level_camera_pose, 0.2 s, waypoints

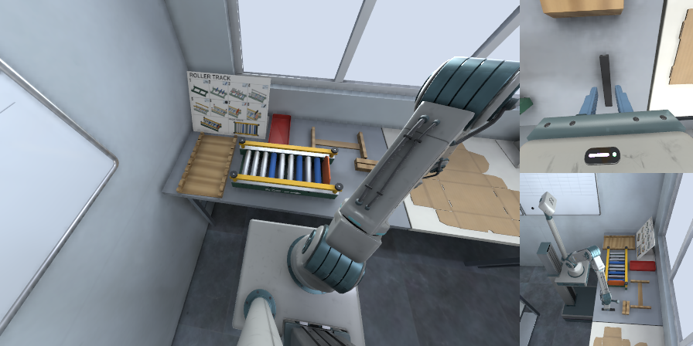R 540 673 326, 0 100 0, 99 0 -14, 32. Base. Camera 732, 0 85 52, 100 0 0
R635668332500600500599500486032 B500500500

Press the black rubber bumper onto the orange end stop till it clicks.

R635669331500600500599500486032
